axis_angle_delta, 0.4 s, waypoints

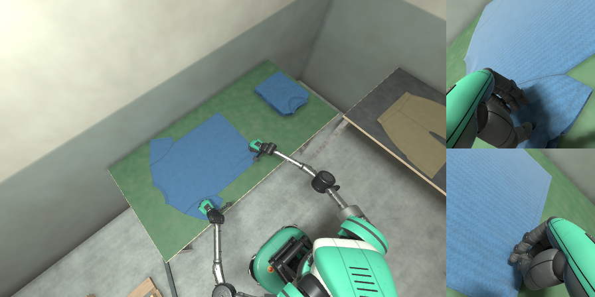R 753 -241 34, 3 -1 -100, 100 0 3, 0, tips 15 55 113, 23 50 124, 5 44 113, -13 65 122, -27 67 109. L 654 222 31, 2 2 -100, -100 0 -2, 25, tips 13 -26 123, 23 -67 128, 3 -66 126, -13 -66 122, -27 -68 109. Base. Camera 400 253 1366, 34 -24 -91, -64 -76 -4

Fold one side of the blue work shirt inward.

right position: -0.5 0.4 0.2; rotation: 0.06 -1.00 0.01 0.9; gripper: 2.9; thumb: -0.2 -3.0 0.9; index: 0.2 1.8 0.3; middle: -0.4 2.5 1.2; ring: 0.0 0.3 0.0; little: 0.0 0.3 0.0
left position: -0.4 0.5 0.3; gripper: 3.8; thumb: 0.2 0.6 0.1; index: -0.1 -0.6 -0.2; middle: 0.1 -0.7 -0.1; ring: 0.0 -0.7 0.0; little: 0.0 -0.7 0.0
